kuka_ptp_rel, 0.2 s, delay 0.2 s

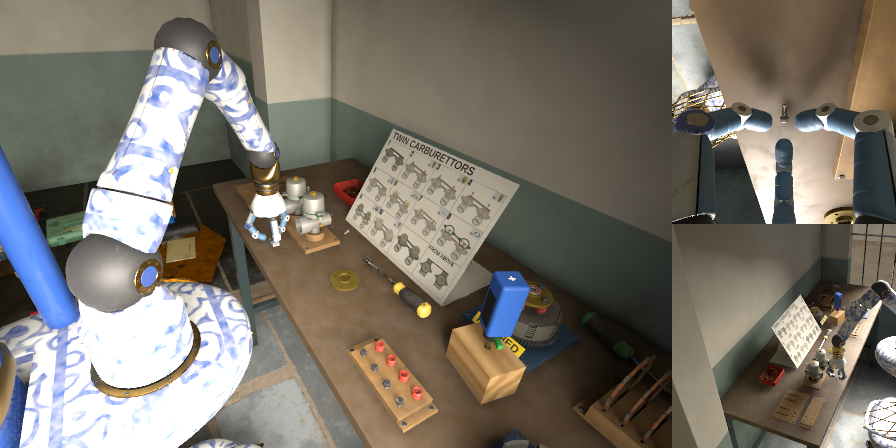R joints -43 38 1 106 -1 37 80, 388 316 851, 0 0 -100, 82 -58 0, 26, tips 0 -21 133, 18 10 132, -18 10 133. Torso joints 536. Base. Camera 118 -483 1410, 44 73 -52, 86 -50 2

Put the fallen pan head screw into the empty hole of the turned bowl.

PTP_REL {A1 -0.07, A2 0.62, A3 -0.03, A4 -0.17, A5 0.00, A6 -0.44, A7 0.04}
GRIP(25.9)
